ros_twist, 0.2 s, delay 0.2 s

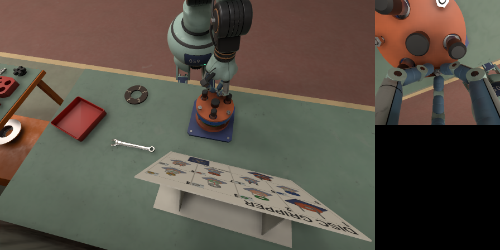R 399 52 122, 0 0 -100, -94 -35 0, 13, tips 0 -15 146, 13 6 145, -11 9 145. Base. Camera 806 -47 614, -48 -2 -88, 1 100 -2

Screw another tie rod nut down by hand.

twist: {linear: {x: 0.000, y: 0.000, z: 0.030}, angular: {x: 0.00, y: 0.00, z: 0.00}}
gripper: {position: 0.019}
thumb: {thumb_x: 0.000, thumb_y: 0.000, thumb_z: 0.000}
index: {index_x: 0.000, index_y: 0.000, index_z: 0.000}
middle: {middle_x: -0.005, middle_y: -0.001, middle_z: -0.001}
cmd_vel: {linear: {x: 0.000, y: 0.000}, angular: {z: 0.00}}
